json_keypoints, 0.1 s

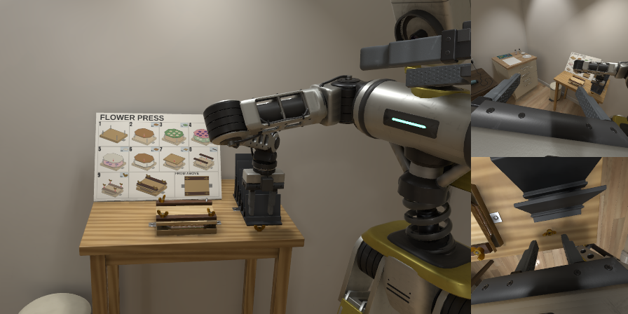R 118 -441 66, 0 0 -100, -96 29 0, 46. L 410 202 542, 32 -93 -20, -94 -29 -20, 110. Base. Camera 787 512 576, -49 -82 -29, -86 50 5
{"right": {"points": [118.0, -440.7, 185.6, 149.7, -450.7, 65.6, 86.2, -431.4, 65.6]}, "left": {"points": [371.4, 313.3, 565.3, 349.3, 183.6, 528.9, 471.2, 220.8, 554.4]}, "base": [0.0, 0.0, 0.000]}

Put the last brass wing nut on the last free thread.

{"right": {"points": [118.0, -440.8, 179.9, 149.5, -451.0, 59.9, 86.1, -431.4, 59.9]}, "left": {"points": [371.5, 313.3, 565.3, 349.4, 183.6, 529.0, 471.3, 220.9, 554.5]}, "base": [0.0, 0.1, 0.000]}
